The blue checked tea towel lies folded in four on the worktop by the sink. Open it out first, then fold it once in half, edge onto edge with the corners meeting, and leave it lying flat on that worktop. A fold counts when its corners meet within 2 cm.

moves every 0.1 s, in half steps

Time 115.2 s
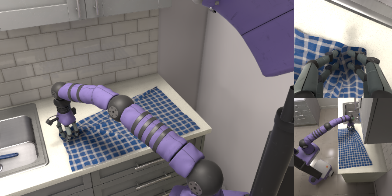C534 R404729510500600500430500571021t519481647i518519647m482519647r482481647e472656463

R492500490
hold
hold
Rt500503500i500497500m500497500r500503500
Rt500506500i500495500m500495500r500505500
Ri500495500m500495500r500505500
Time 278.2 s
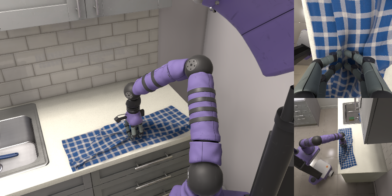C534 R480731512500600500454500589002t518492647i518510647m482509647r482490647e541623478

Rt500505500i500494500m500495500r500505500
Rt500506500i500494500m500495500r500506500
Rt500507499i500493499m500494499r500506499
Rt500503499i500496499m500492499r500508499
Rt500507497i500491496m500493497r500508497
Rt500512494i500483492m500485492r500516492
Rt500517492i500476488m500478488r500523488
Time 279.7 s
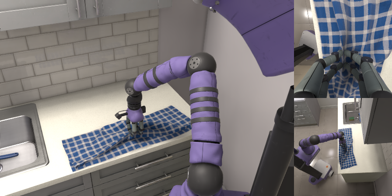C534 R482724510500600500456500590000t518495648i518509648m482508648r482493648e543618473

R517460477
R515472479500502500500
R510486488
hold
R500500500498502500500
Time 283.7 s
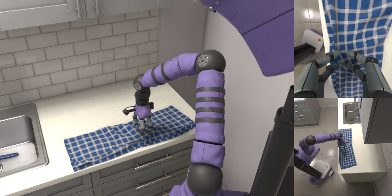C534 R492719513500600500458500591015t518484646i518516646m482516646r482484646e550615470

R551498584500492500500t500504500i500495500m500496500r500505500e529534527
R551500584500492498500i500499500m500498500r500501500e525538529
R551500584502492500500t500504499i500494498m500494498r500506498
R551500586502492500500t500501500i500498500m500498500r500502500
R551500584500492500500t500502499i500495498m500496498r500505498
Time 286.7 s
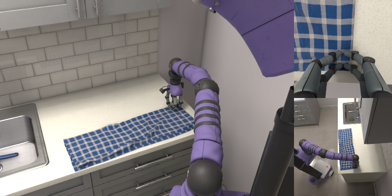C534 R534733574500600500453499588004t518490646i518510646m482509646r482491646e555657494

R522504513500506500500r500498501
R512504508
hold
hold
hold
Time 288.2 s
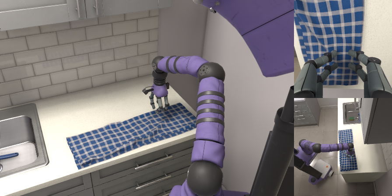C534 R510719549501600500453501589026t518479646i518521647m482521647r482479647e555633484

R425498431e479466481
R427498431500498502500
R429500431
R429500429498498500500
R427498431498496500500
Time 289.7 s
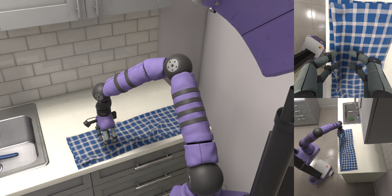C534 R449720490500600500448501586026t518479646i518521647m482521647r482479647e522618471

R429506431500496500500e444508490
R429510433e446514494
R436514436e446516490
R446514446e452514488
R461512461e464512491
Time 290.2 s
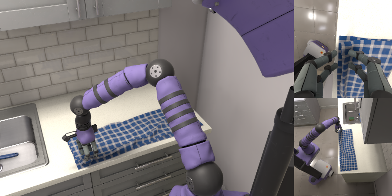C534 R432723473501600500447501585026t518479646i518521647m482521647r482479647e506622468

R479506481
R494502494
hold
R502500502500498500500
hold
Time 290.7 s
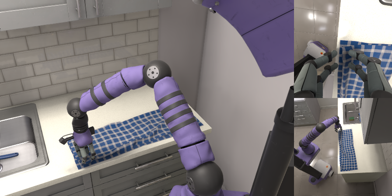C534 R430724472500600500446501584026t518479646i518521647m482521647r482479647e504623468

hold
R500510500
R500522498
R502528498502502502500
R502528498
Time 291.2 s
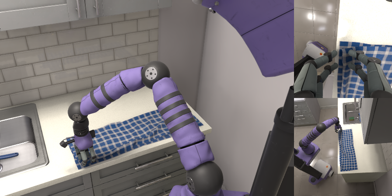C534 R430729471500600500447500585026t518479646i518521647m482521647r482479647e503624468

R502522498500500500500
R500516500
R500508500
hold
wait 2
Rt500504500i500495500m500495500r500505500
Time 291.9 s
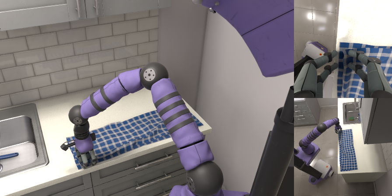C534 R430732471500600500447500585026t518479646i518521647m482521647r482479647e501625469

hold
Rt500504500i500495500m500495500r500505500
Rt500504500i500495500m500494500r500505500
Rt500504500i500495500m500495500r500505500
Rt500504500i500495500m500494500r500505500
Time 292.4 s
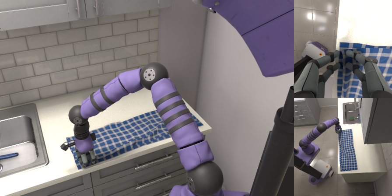C534 R430732471500600500447500585013t518485646i518514647m482514647r482486647e501625469

Rt500504500i500495500m500494500r500506500
Rt500504500i500495500m500494500r500505500
Rt500504501i500495500m500494500r500506500
Rt500504501i500495500m500494500r500506500
Rt500505500i500495500m500493499r500506499
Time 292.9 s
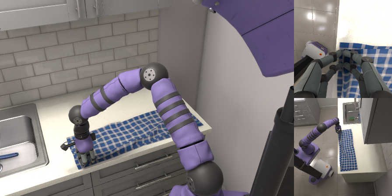C534 R430732471500600500447500585001t518491647i518508647m482508648r482491648e501625469

Rt500506500i500494500m500492499r500508499
Rt500507499i500493499m500495498r500504498
Rt500504498i500495498m500493497r500507497
Rt500511495i500486494m500484493r500515493
Rt500516492i500479489m500477489r500523489
Rt500519490i500475486m500473485r500527486
Rt500519491m500473486
Ri500475487
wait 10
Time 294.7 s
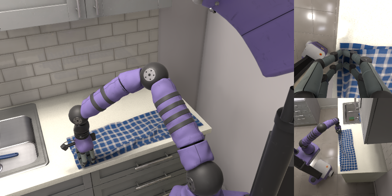C534 R430732471500600500447500585000t519492648i518507648m482507649r482491648e501625469

R496480498500504500500
R492462498500506500500e508488494
R490452494500506500500
R490454492500508500500
R488462490500506500500
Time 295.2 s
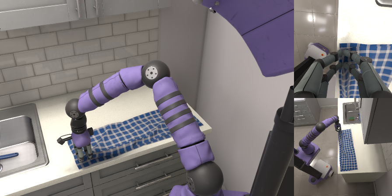C534 R428722470500600500451500587000t518492648i518507648m482507649r482491648e503622466

R490472490500504500500
R496486494
hold
hold
hold
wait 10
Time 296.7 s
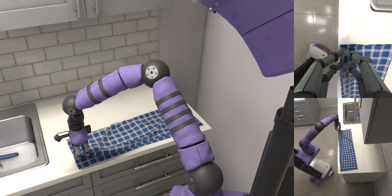C534 R427719469500600500453500588000t519493648i518507648m482507649r482491648e502620464

hold
hold
hold
hold
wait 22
R504510492
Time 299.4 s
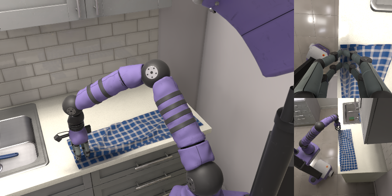C534 R427719469500600500453500588000t518492648i518507648m482507649r482491648e502620464

R505522486500502500500
R505530482
R505534484500502500500
R504538494500502500500e490516510
R498536504500504500500e491522516
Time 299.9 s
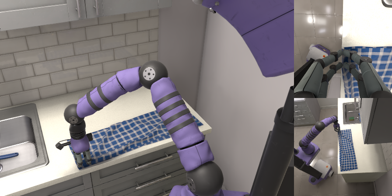C534 R428727465500600500454500589000t518492648i518507648m482507649r482491648e500622465

R496528510e490520512
R496518510t500518491i500476487e492514506
R498510506t500512493i500483491m500482490r500519490
Rt500500497i500498497m500497496r500504496
R500500502t500492498i500509499m500508498r500493498
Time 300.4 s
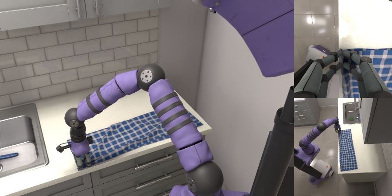C534 R428732467500600500455500589000t518491647i518507647m482508648r482491648e499625467

Rt500491499i500511499m500510498r500491499
Rt500491500i500511500m500511500r500490500
Rt500497500i500505500m500506500r500495500
Rm500502500r500499500
Rm500499500
hold
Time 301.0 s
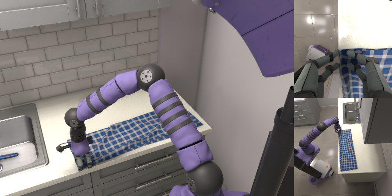C534 R428732468500600500455500589018t518483646i518517646m482517646r482483646e499626467

hold
R504500498m500501500
R506502498t500502500i500498500m500498500r500502500
Rt500504500i500496500m500496500r500505500
Rt500504500i500496500
Rt500504500i500496500m500495500r500505500
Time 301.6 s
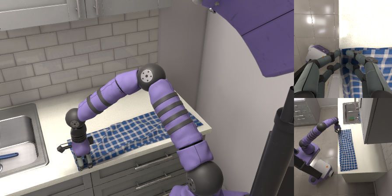C534 R428732467500600500455500590012t518486646i518514646m482514646r482486647e499625467

Rt500504500i500496500m500495500r500505500
Rt500504500i500496500m500495500r500505500
Rt500504500i500496500m500495500r500505500
Rt500504500i500496500m500495500r500505500
Rt500504500i500495500m500495500r500505500
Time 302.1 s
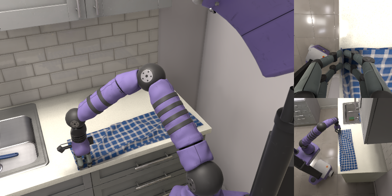C534 R428732467500600500455500590001t518492646i518509646m482509647r482492647e499625467

Rt500504500i500495500m500494499r500506499
Rt500505500i500494500m500493499r500508499
Rt500507499i500493499m500494498r500504498
Rt500505498i500494498m500493497r500508497
Rt500511495i500485493m500484493r500516493
Rt500516491i500478488m500477488r500524488
Rt500518491i500475487m500474487r500526486
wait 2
R498492502i500476487
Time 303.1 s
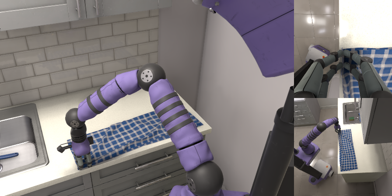C534 R428732467500600500455500589000t518493648i518508648m482508648r482492648e499625467

R496484506498502500500
R496480506
R496484506
R496490502
hold
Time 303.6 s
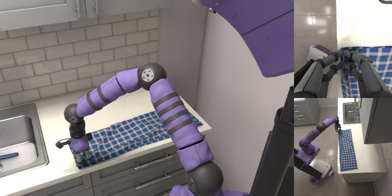C534 R427728469500600499456501590000t518493648i518508648m482508648r482492648e500624467

hold
hold
R502506500
R504512500
R506514500
R504512502
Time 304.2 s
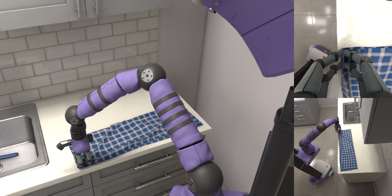C534 R428731469500600499456501590000t518493648i518508648m482508648r482492648e499625467

R502510502
R500506502
R498504504
R496504508
R496504508
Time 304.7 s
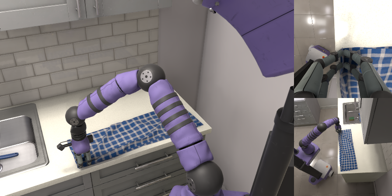C534 R427732470500600499456501590000t518493648i518508648m482508648r482492648e499626468

R498502506i500476488m500475487
R498502504t500511494i500484492m500482491r500518491
Rt500499497i500498496m500497496r500503496
Rt500491499i500508499m500508498r500492498
Rt500490499i500510499m500509498r500490498
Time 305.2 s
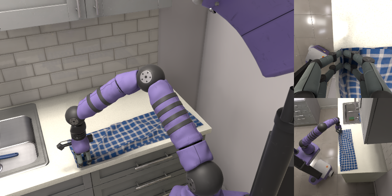C534 R427732471500600499456501590006t518488646i518510646m482510646r482490646e499627468

Rt500491501i500510501m500510500r500490500
Rt500496500i500505500m500505500r500495500
Rt500499500i500501500
Rt500501500
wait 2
R502480500502498500500t500499500i500501500
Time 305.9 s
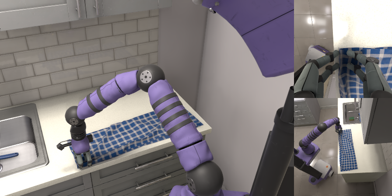C534 R427732471500600499456501590018t518483647i518517646m482517646r482483646e498627468

R500460504
R493448520e512490500
R484450543t500503500i500498500m500499500r500501500e506504510
R474468563t500505500i500496500m500497501r500504501e493522516
R467488577500498500500t500505500i500496500e481540521
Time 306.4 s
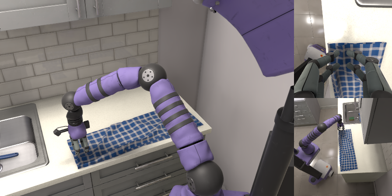C534 R423721481500600500455500589014t518486647i518516646m482516646r482484647e500626469

R465498581t500505500i500496500m500496500r500504500e473550521
R467502581i500496500m500495500r500505500e471552519
R469508573t500501499i500499499m500497499r500503499e467554515
R470516567t500505498i500492497m500491497r500509497e466556511
R476518551t500501500i500499500m500499500r500501500
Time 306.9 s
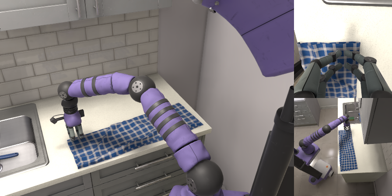C534 R414723502500600500455500589002t518491645i518509645m482509645r482492645e491642474

R485516537t500505499i500494499m500493498r500507498
R493508518t500508497i500489496m500489495r500511495
Rt500499500i500501500m500501500r500500501
Rt500496502i500503502m500503502r500496502
hold
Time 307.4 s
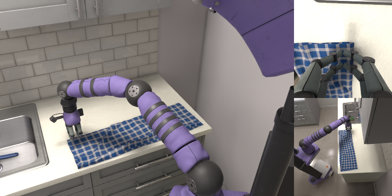C534 R413725505500600500455500589002t518491646i518509646m482509646r482492646e488646474

R500502502t500495501i500505501m500505501r500494500
R494506510500498500500t500491500i500509500m500509500r500490500
R487514518t500489500i500511500m500511500r500489500
R487524520t500492500
R491530518
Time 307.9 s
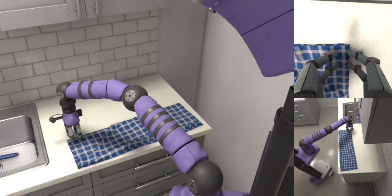C534 R410729509500600500454500589025t518479647i518520646m482520647r482480647e485652474

R494526512
R496520506
R498510502
hold
hold
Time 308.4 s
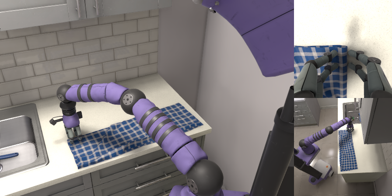C534 R409733510500600500454500589026t518479647i518521647m482521647r482479647e483656474

R502496498t500502500i500498500m500498500r500502500
R502496496t500504499i500495499m500495499r500505499
Rt500502500i500498500m500498500r500502500
Rt500505500i500495500m500495500r500505500
R500498500
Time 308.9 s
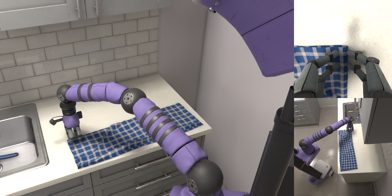C534 R410732510500600500454500589018t518483647i518517646m482517646r482483647e483655474

Rt500505500i500496500m500495500r500505500
Rt500505500i500495500m500495500r500505500
Rt500505500i500495500m500495500r500505500
Rt500505500i500495500m500495500r500505500
Rt500505500i500495500m500495500r500505500
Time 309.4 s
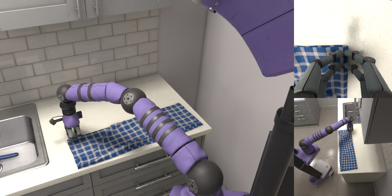C534 R410732510500600500454500589003t518491647i518510647m482510647r482490647e483655474

Rt500505500i500495500m500495500r500505500
Rt500505500i500495500m500495500r500505500
Rt500505500i500495500m500495500r500505500
Rt500506500i500494500m500494500r500506500
Ri500493499m500493499r500507499
